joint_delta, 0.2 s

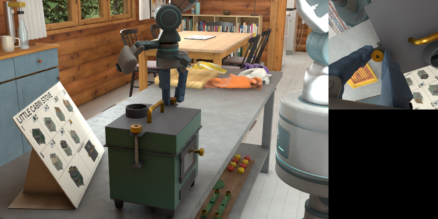R joints -10 28 109 1 43 67, 534 89 254, -1 1 -100, 85 53 0, 27. Torso joints 241. Base. Camera 479 1291 590, 5 -96 -29, -100 -5 0

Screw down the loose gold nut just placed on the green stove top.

R508498503498493803474 B500500500
